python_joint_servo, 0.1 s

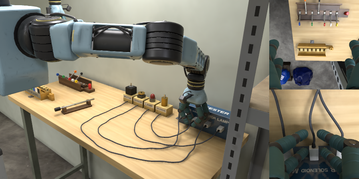R joints 94 64 -116 80 -84 67 107, 500 -425 53, 1 1 -100, 3 100 1, 13, tips 19 -17 130, 19 12 130, -19 18 130, -19 -18 130. L joints -20 133 20 96 -51 81 -71, 459 355 312, 0 0 -100, 0 -100 0, 112, tips 19 66 131, 19 -66 131, -19 -66 131, -19 66 131. Torso joints 742. Base. Camera -254 -794 496, 70 61 -37, 66 -75 0
right.servo_j([1.634, 1.115, -2.026, 1.398, -1.466, 1.170, 1.861])
right.gripper.move(0.013)
right.move_thumb(0.019, -0.017, 0.130)
right.move_index(0.019, 0.012, 0.130)
right.move_middle(-0.019, 0.018, 0.130)
right.move_ring(-0.019, -0.018, 0.130)
left.servo_j([-0.349, 2.316, 0.353, 1.682, -0.886, 1.417, -1.247])
left.gripper.move(0.112)
left.move_thumb(0.019, 0.066, 0.131)
left.move_index(0.019, -0.066, 0.131)
left.move_middle(-0.019, -0.066, 0.131)
left.move_ring(-0.019, 0.066, 0.131)
torso.move(0.742)
base.move(0.000, 0.000, 0.000)

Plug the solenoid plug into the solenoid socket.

right.servo_j([1.667, 1.149, -2.019, 1.442, -1.478, 1.205, 1.874])
right.gripper.move(0.051)
right.move_thumb(0.019, -0.033, 0.130)
right.move_index(0.019, 0.034, 0.130)
right.move_middle(-0.019, 0.033, 0.131)
right.move_ring(-0.019, -0.033, 0.131)
